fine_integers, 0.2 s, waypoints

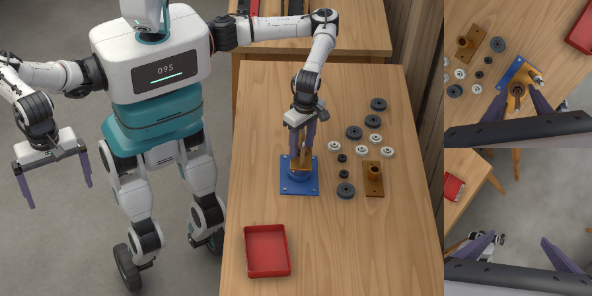R 472 -407 1193, 0 0 -100, 0 -100 0, 128. L 408 317 943, 0 0 -100, 23 -97 -1, 58. Camera 1532 -491 2301, -64 31 -70, 45 89 -2
47205,-40702,119341,-31414,2,-2,12800,40813,31671,94291,-31146,-3708,44,5771

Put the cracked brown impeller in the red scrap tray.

47209,-40700,119321,-31415,34,0,12800,40813,31674,94194,-31154,-3706,9,3571
